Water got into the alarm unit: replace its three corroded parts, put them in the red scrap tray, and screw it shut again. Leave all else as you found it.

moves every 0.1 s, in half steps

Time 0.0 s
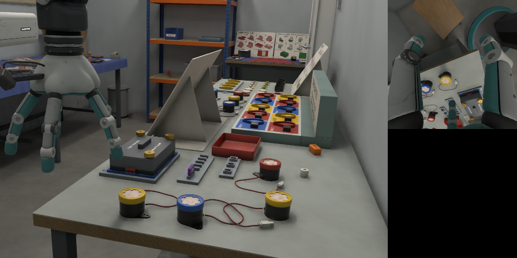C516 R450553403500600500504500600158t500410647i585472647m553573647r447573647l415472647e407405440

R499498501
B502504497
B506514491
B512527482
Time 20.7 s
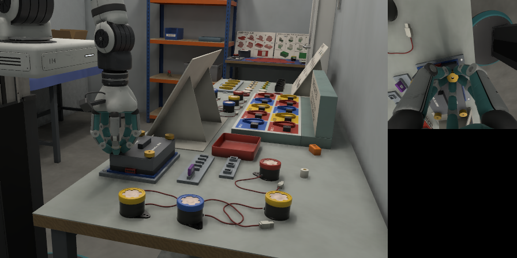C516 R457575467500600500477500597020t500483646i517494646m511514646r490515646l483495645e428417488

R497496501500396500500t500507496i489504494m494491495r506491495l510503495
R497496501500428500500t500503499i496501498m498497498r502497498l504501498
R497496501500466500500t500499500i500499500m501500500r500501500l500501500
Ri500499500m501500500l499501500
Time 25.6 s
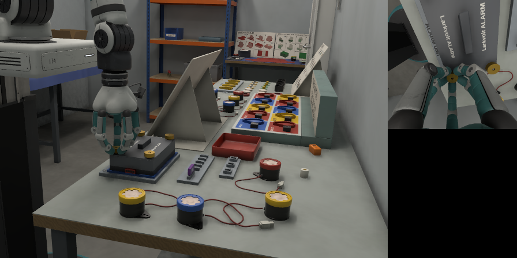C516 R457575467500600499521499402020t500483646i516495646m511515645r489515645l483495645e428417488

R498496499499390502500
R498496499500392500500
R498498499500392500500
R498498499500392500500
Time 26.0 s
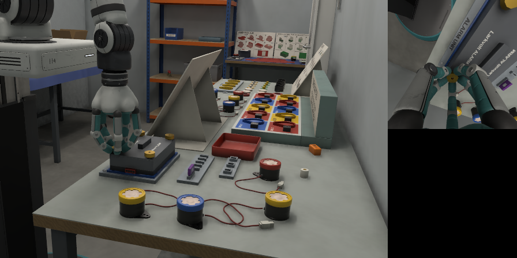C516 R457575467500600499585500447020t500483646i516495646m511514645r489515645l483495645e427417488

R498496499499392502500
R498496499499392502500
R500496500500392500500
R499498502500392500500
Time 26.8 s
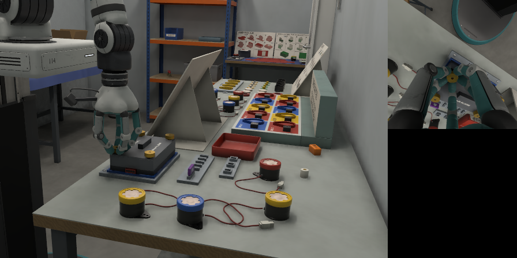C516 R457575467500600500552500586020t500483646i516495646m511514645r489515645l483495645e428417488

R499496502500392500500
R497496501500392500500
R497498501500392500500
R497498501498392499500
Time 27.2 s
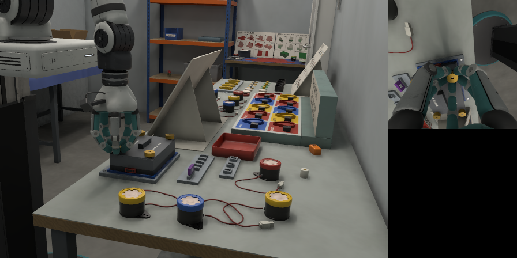C516 R457575467500600500475500597020t500483645i516495646m511514645r489515645l483494645e428417488

R497496501498414499500t500504498i493501497m496496497r505495497l506502497
R497496501500452500500t500501500i499500500m499500500r500500501l501500500
R497496501500482500500t500499500i501500500m500501500r500501500l499500500
R497498501500496500500m501500500
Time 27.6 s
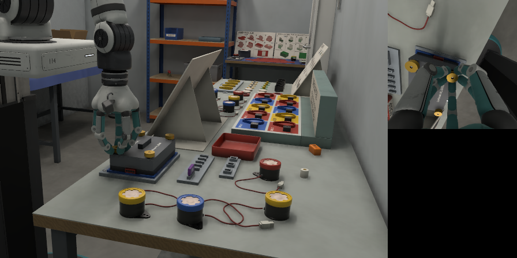C516 R457575467500600499438501578023t500481646i518495647m511516646r488516646l482494646e427417488

Rt500499499i500500499m501500499r500501499l499500499
Ri501499499m501501499
Rt500499500m501501500r499501500l499500500
R500498500500524500500t500499500l499500500
R500498500500566500500
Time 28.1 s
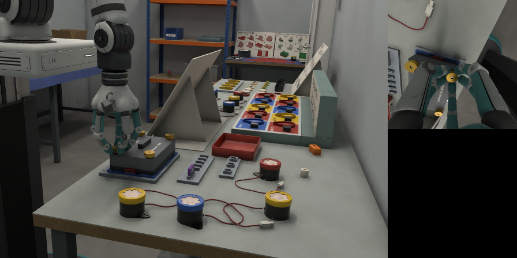C516 R457575467500600499443500582026t500480646i519494646m513516645r487517646l481494646e427417488

R498498499500598500500i502500500
R498498499501608498500
R498498499499610497500t500499500i502499500m500501500l499500500
R497498501500610500500t500499501i502499501m500501501r500501501l499499501
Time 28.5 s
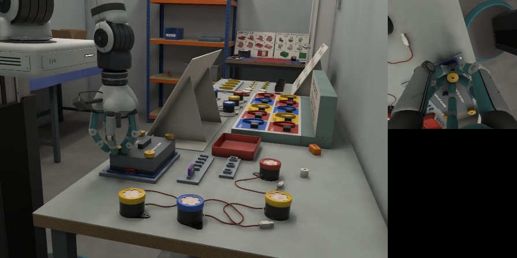C516 R457575467500600499515501599027t500479645i521494646m513517645r487517646l480494646e427417488

R499498502500608500500t500499501
R500500500500608500500t500499501m501501501l499500501
R498500499500610500500t500499500m501501500r500501500l499500500
R497498501501610498500t500499500r499501500
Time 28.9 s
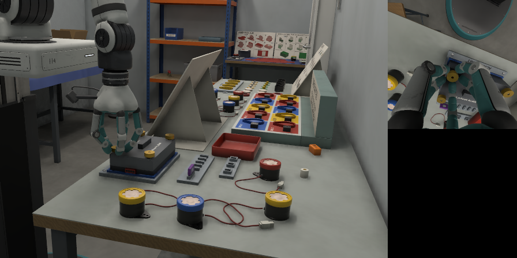C516 R457575467500600499581501558029t500478646i522493647m513518646r487518647l479493647e427417488

R497498501499610497500
R497498501500608500500
R498500499500608500500
R498500499501610498500
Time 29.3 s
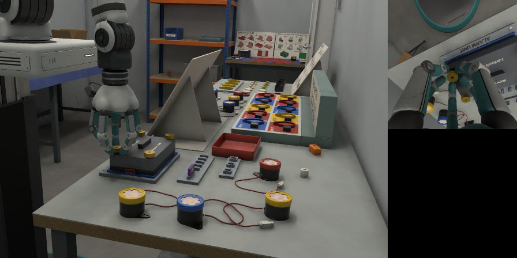C516 R457575467500600499598500482031t500477646i522493647m514519646r486519647l478493646e427417488

R498498499501610498500
R497498501500610500500
R499498502500608500500
R499498502498608499500
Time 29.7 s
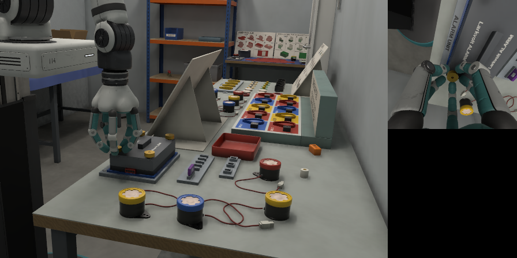C516 R457575467500600500555500417031t500477646i522493647m514519646r486519647l478493646e427417488

R498498499499610497500
R498500499501610498500
R498500499501610498500
R498498499500608500500
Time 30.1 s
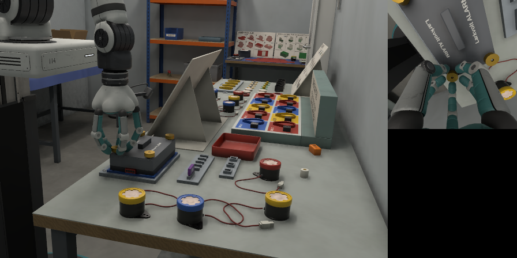C516 R457575467500600500478500402031t500477646i522493647m514519646r486519647l478493646e427417488

R497498501500608500500
R499498502498608499500
R499500502498610499500
R498498499501610498500t500502500i497501500m499499500r502498500l502501500
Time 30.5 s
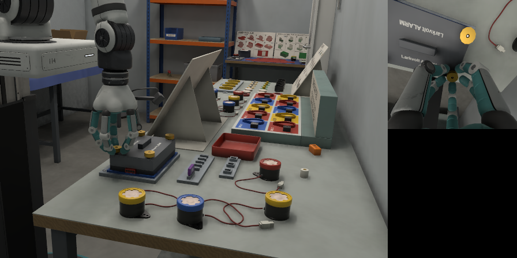C516 R457575467500600499415499448031t500477646i522493647m514519646r486519647l478493646e427417488

R498498499501610498500t500505500i495501500m497497500r503496500l504501500
R498498499500594500500r503496500
R497500501500552500500t500504500i496501500m497497500r503496500l504501500
R497500501500500500500t500501499i498501499m499499499r501498499l502501499
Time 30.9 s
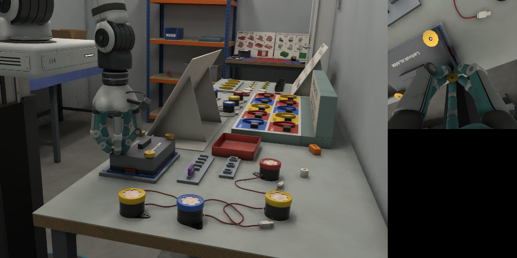C516 R457575467500600500400500508023t500481647i518494647m512516646r489516647l481494647e427417488

R497498501500446500500t500505497i493503496m496494496r504493496l507502496
R498498499500408500500t500509495i487505492m493490493r507489492l512504493
R498498499500394500500t500510495i486504492m493489493r509489492l513505493
R497498501500392500500l513505493
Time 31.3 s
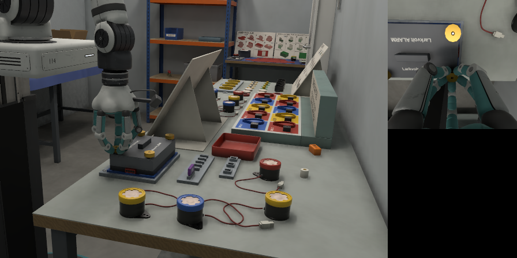C516 R457575467500600500411500454020t500482646i516495646m510515645r489514646l483494646e427417488

R497498501500392500500
R497496501500392500500
R498496499500392500500
R498498499500392500500
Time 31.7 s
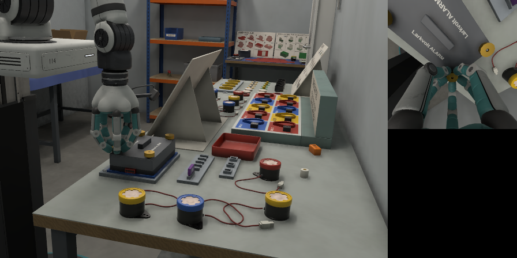C516 R457575467500600500470500405020t500482646i516494646m511514645r489514646l483495646e427417488

R498498499500392500500
R497496501500392500500
R498496499499390502500
R498496499499390502500
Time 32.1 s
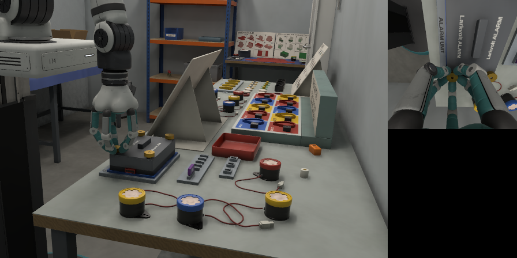C516 R457575467500600499547500412020t500482646i516494646m511515645r489514646l483495646e427417488

R500498500500392500500
R497498501500394500500
R497496501500392500500
R497496501500392500500m493491494l513503493
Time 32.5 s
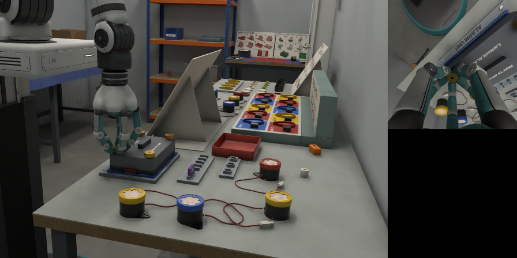C516 R457575467500600499596500472020t500482646i516494646m511514645r489514646l483495646e427417488

R498496499500392500500
R498498499499392502500
R499498502499392502500
R499496502500392500500
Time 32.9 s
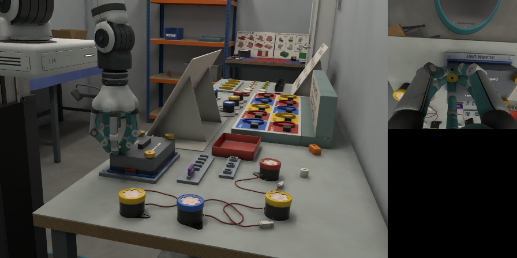C516 R457575467500600499587501549020t500482646i516495646m510515645r489514646l483494646e427417488

R497496501500392500500
R498496499500392500500
R497498501500392500500
R498498499500392500500
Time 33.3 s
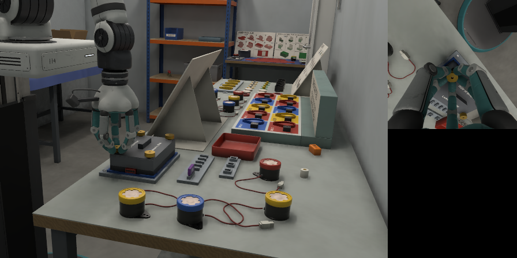C516 R457575467500600500527500596020t500482646i516495646m510515645r489514646l483494646e427417488

R497496501499392502500t500509495i487502493r510491493
R499496502499390502500
R499496502500396500500t500507496i489502494m495492495r508492494l510503494
R498498499500430500500t500503499i496501498m498497499r502497498l504501498
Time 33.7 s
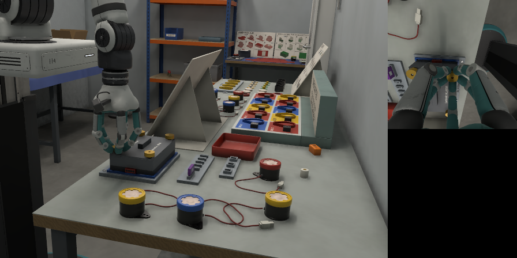C516 R457575467500600499450500587020t500482646i516494646m511515645r490515646l483494646e427417488

R498498499500468500500t500499500i500501500m500501500r499500500l500499500
R497496501500490500500i501501500r499500500l500499500
Ri501500500r499500500l499500500
Rt500499500m500501500r500501500
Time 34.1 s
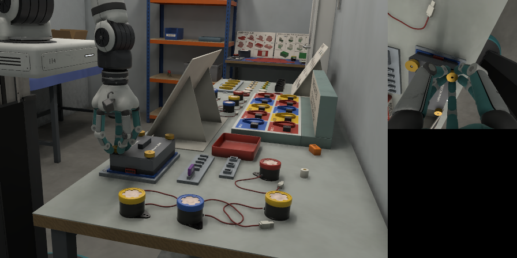C516 R457575467500600499438500579023t500480646i518494646m511516646r488516646l481493646e427417488

Rt500498499i502499499m501502499r499502499l498500499
R500498500501504498500
R500500500501542498500t500499500m501501500r499501500
R498500499501586498500t500499501i502499501r499501501l499500501
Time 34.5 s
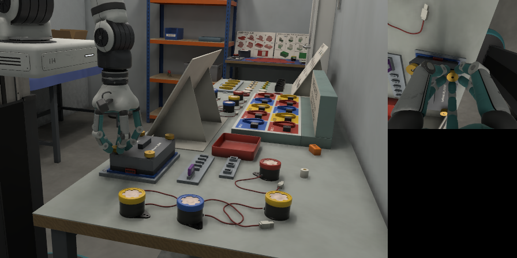C516 R457575467500600500456500590027t500478646i520493645m512518645r487517646l480493645e427417488

R497500501503608499500t500499501m501501501r499502501l499500501
R497498501503610499500i502500501m501501501l499500501
R498498499500608500500t500499500m501501501
R498498499500608500500i501500500l499500500
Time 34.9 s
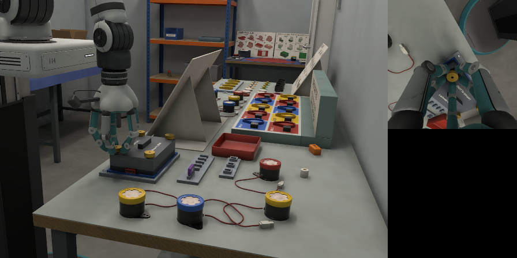C516 R457575467501600500534500594030t500477646i522493646m513519646r486519646l478493646e427417488

R497500501500610500500
R497500501502610501500
R500500500502608501500
R500498500500608500500
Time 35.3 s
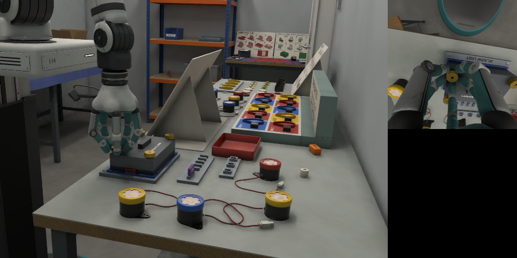C516 R457575467500600500591500541030t500477646i522493646m513519646r486519646l478493646e427417488

R497498501500610500500
R497498501500610500500
R498500499500610500500
R498500499500608500500
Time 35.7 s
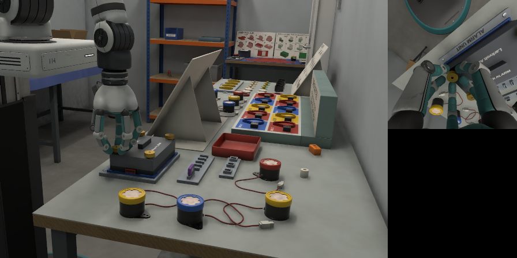C516 R457575467500600500596500472030t500477646i522493646m513519646r486519646l478493646e427417488

R498498499501608498500
R498498499501610498500
R497498501502610501500
R497500501502608501500
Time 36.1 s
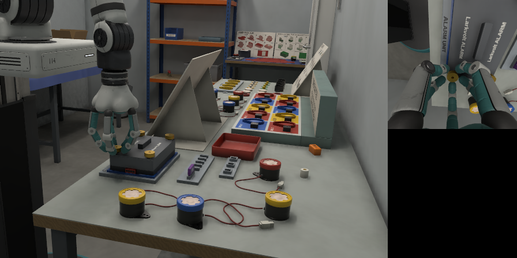C516 R457575467500600501537500407030t500477646i522493646m513519646r486519646l478493646e427417488

R500500500500608500500
R498498499500610500500
R497498501500610500500
R497498501500608500500
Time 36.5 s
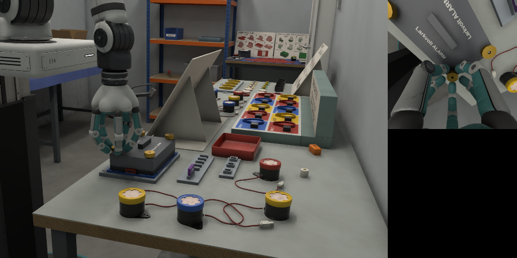C516 R457575467500600500459500409030t500477646i522493646m513519646r486519646l478493646e427417488

R499500502500608500500
R500500500500610500500
R498498499500610500500i499500500r500499500
R498498499500608500500t500504500i496501500m498497500r503497500l504501500
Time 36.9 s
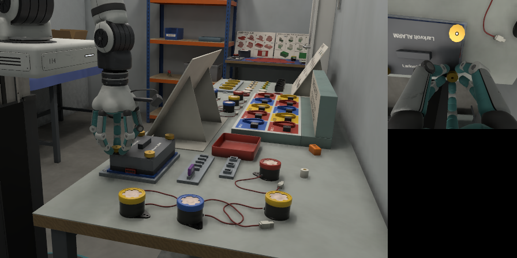C516 R457575467500600500406500466030t500477646i522493646m513519646r486518647l478493646e427417488

R497498501500606500500r503496500
R497500501500574500500t500504500i495502500m498496500r503496500l504501500
R497500501500528500500t500501500i499500500m500499500r501499500l501500500
R498498499500472500500t500504498i494502497m497495497r503495497l505502497
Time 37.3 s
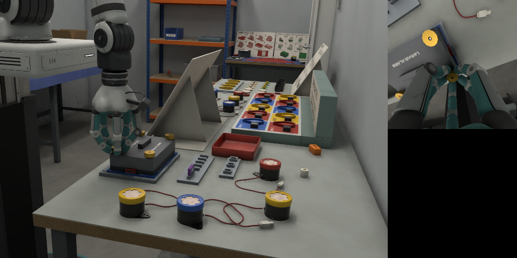C516 R457575467500600500400500505023t500481647i519493647m512516646r489515647l481494646e427417488

R498498499500424500500t500508496i489504494m493491494r506491494l511503494
R498500499498398499500t500510494i485505491m492488492r509488491l514505492
R499498502499392497500t500509495i487504492m493489493r509489492
R499498502501392498500m494489494r509490493
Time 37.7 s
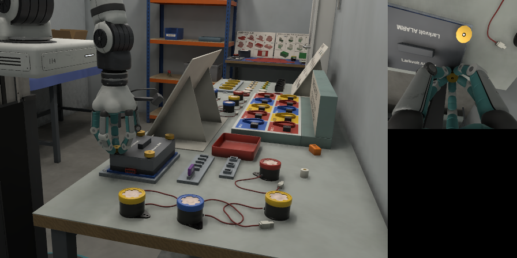C516 R457575467501600500422501437019t500482645i517494646m510515645r490514645l483495645e427417488

R498498499500392500500
R498498499500392500500
R500498500498392499500r508490493
R498498499498392499500
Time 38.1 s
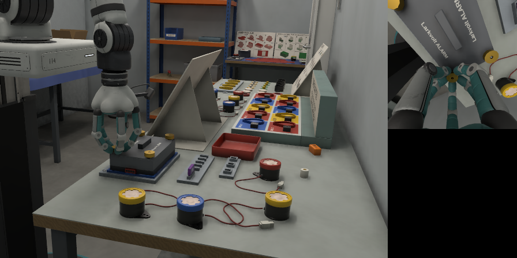C516 R457575467500600500490500400019t500482645i517494645m510515645r490514645l483495645e427417488

R498498499500392500500
R499498502500392500500
R499498502500392500500
R497498501500392500500
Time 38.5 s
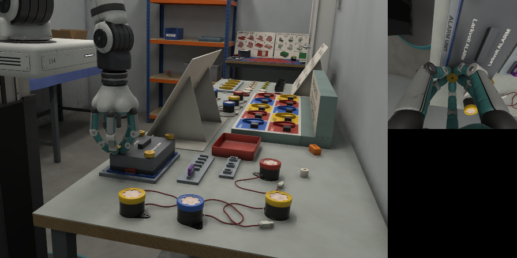C516 R457575467500600500564500423019t500482645i517494645m510515645r490514645l483495645e427417488

R498498499500392500500
R498498499500392500500
R497498501500392500500
R497498501498392499500m495488493l512503493
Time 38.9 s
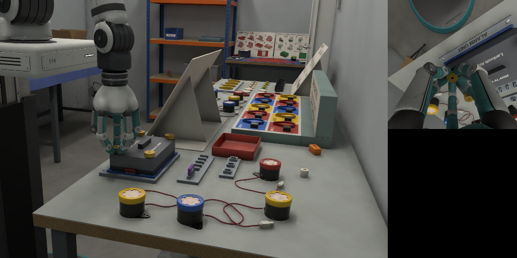C516 R457575467500600500600500492019t500482645i517494645m510515645r490514645l483495645e427417488

R497498501498390499500
R497498501500390500500
R498498499500392500500
R498498499500392500500
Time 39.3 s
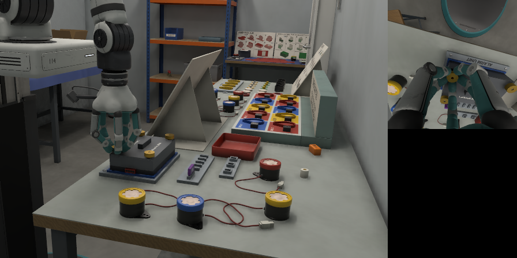C516 R457575467500600500576500566019t500482645i517494645m511514645r490514645l483495645e427417488

R498498499500392500500
R497498501500392500500
R499498502498392499500
R499498502498392499500
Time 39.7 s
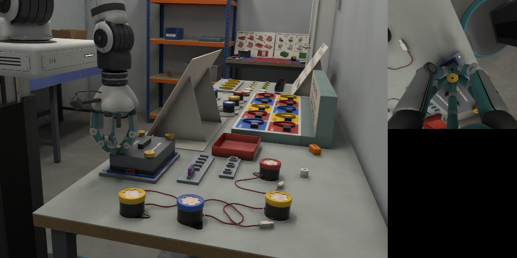C516 R457575467500600500506500600019t500482645i517493645m511514645r490514645l483495645e427417488

R498498499500392500500
R498498499500392500500i488506493m493489493r506489494l512503494
R498496499500412500500
R497492501500450500500
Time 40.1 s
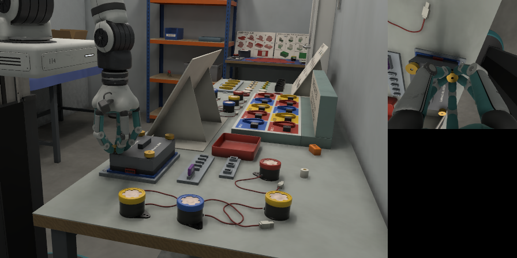C516 R457575467500600500441500581019t500482645i517494645m511514645r490514646l483494645e427417488

R498490499501480498500
Rt500507497i490505495m495491495r506492495l510503495
R497498501500500500500t500505497i492504496m496493496r505494496l508502496
hold
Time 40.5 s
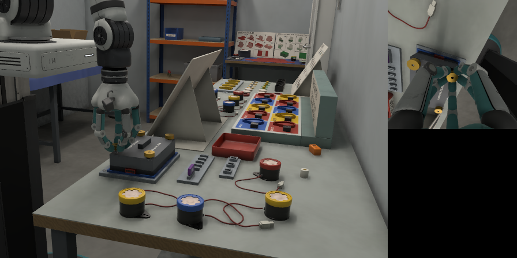C516 R457574467500600501438500578020t500482646i517494646m511514645r490514646l483494645e426416488

Rt500506497
hold
R498492499
R498478499
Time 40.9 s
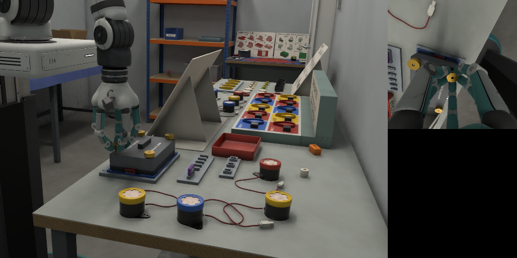C516 R457573467500600501438500578020t500482645i517494646m511514645r490514646l483494645e426416489

R513470492500518500500
R543472476500554500500
R566480463500584500500i491504495m496491495r505493496
R569490463500598500500t500507496i489505494m495490494r505491495l510503495
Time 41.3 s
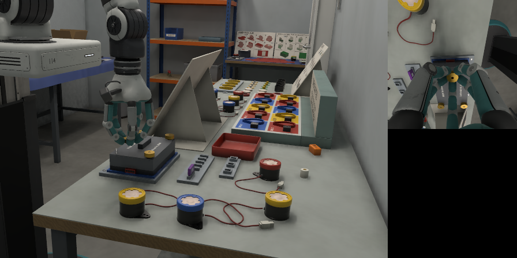C516 R467568462500600500477500597020t500482645i517494646m511514645r490514646l483494645e425416490

R564494466500602500500t500509496i487505493m494489493r507490494l512504494
R558496469500604500500
R554498471500604500500
R551500472501602498500t500509495l512503493
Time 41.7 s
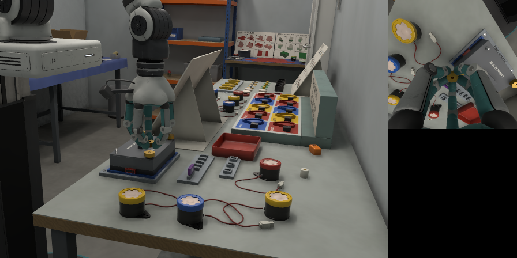C516 R479568455500600500550500586019t500482646i517494646m511514645r490514646l483495646e431420487

R551500472501602498500
R551504472500604500500
R554510471500604500500
R554518471500604500500
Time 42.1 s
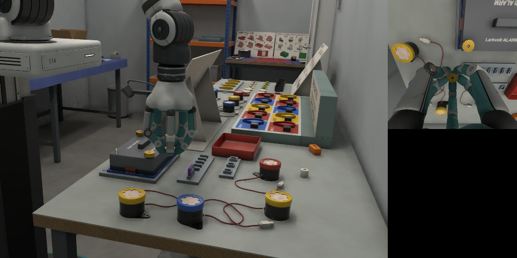C516 R491569449500600501596500528019t500482645i517494646m511514645r490514646l483495645e438425483

R554528471500606500500
R547544474498602499500
R535562480499592497500
R520566489501566498500
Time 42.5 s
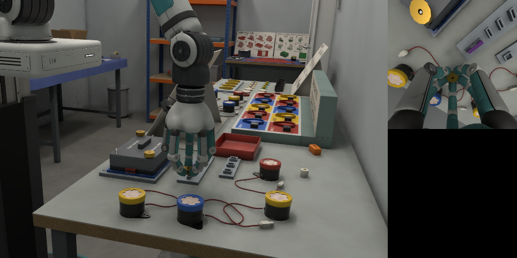C516 R500581444500600500591500459019t500482645i517494646m511514645r490514646l483495645e447435478

R505556496501532498500
R498540499
R497526501498500499500t500507496i489506494m495491495r505491495l510502495
R497516501t500504498i495503497m497495497r502495497l505501497
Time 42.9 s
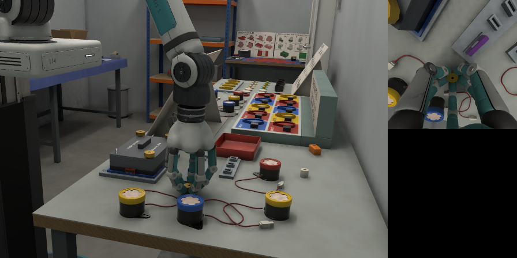C516 R501589444500600500588500452020t500482645i517494646m511514645r490514646l483494645e451442475

Rt500501500i499500500m500499500r501500500l500501500
R497502501t500499500i500499500m501500500r500501500l499500500
R497500501i501500500m501500500
Rt500499499i501500499m500501499r500500499
